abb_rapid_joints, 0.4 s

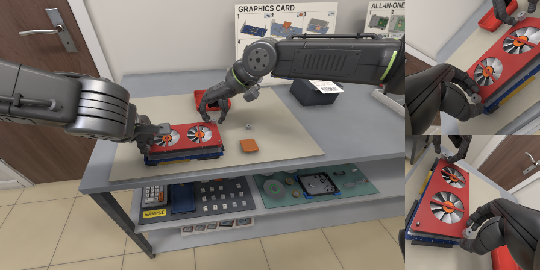R joints 118 43 -114 103 117 -47 -15, 513 -97 65, -1 -2 -100, 42 91 -3, 24, tips 14 21 105, 20 58 105, 6 57 106, -8 34 51, -19 33 47. L joints 142 30 -128 132 80 -58 99, 430 81 66, -2 0 -100, -100 3 2, 19, tips 13 -23 103, 20 -55 105, 6 -56 105, -8 -34 49, -19 -34 44. Torso joints 533. Base. Camera 134 -12 386, 70 -10 -71, -14 -99 0
T_ROB_R: MoveAbsJ [118.0,43.5,-113.9,102.7,117.4,-47.5,-15.4], vmax, fine, tool0;
T_ROB_R: g_MoveTo 23.7;
T_ROB_R: Set_thumb [13.7,21.2,105.0];
T_ROB_R: Set_index [20.2,57.8,105.4];
T_ROB_R: Set_middle [5.6,57.4,106.0];
T_ROB_R: Set_ring [-8.0,33.5,51.3];
T_ROB_R: Set_little [-18.5,33.2,46.5];
T_ROB_L: MoveAbsJ [141.7,30.3,-127.9,132.1,79.7,-58.1,98.6], vmax, fine, tool0;
T_ROB_L: g_MoveTo 19.3;
T_ROB_L: Set_thumb [12.7,-23.3,103.4];
T_ROB_L: Set_index [20.2,-54.6,104.7];
T_ROB_L: Set_middle [5.6,-55.8,105.2];
T_ROB_L: Set_ring [-8.2,-34.3,48.9];
T_ROB_L: Set_little [-18.6,-33.8,44.0];
Set_torso [532.7];
Set_base [0.0,0.0,0.0];

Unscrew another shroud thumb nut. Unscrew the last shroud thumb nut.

T_ROB_R: MoveAbsJ [132.1,33.9,-126.1,116.7,78.5,-54.1,78.9], vmax, fine, tool0;
T_ROB_R: g_MoveTo 22.5;
T_ROB_R: Set_thumb [12.8,22.1,104.0];
T_ROB_R: Set_index [19.5,56.9,105.4];
T_ROB_R: Set_middle [5.6,57.1,105.0];
T_ROB_R: Set_ring [-8.0,33.6,54.4];
T_ROB_R: Set_little [-17.5,32.5,48.7];
T_ROB_L: MoveAbsJ [125.8,49.8,-117.1,124.1,103.9,-42.6,9.6], vmax, fine, tool0;
T_ROB_L: g_MoveTo 21.3;
T_ROB_L: Set_thumb [12.6,-22.5,104.5];
T_ROB_L: Set_index [20.2,-56.6,105.7];
T_ROB_L: Set_middle [5.7,-56.9,105.2];
T_ROB_L: Set_ring [-8.2,-34.3,53.1];
T_ROB_L: Set_little [-17.6,-32.8,49.2];
Set_base [0.1,0.0,0.0];
